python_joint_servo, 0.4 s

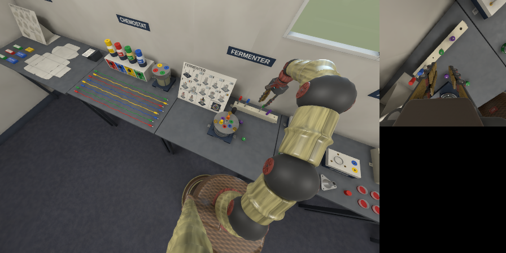R joints 4 36 22 64 0 59 42, 747 -44 985, -1 1 -100, -71 -70 1, 34. Torso joints 252. Base. Camera 38 216 1722, 40 17 -90, 40 -92 0
arm.servo_j([0.065, 0.620, 0.386, 1.119, 0.006, 1.024, 0.725])
arm.gripper.move(0.034)
torso.move(0.252)
base.move(0.000, 0.000, 0.000)

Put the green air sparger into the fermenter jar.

arm.servo_j([0.100, 0.701, 0.348, 1.028, 0.001, 1.060, 0.803])
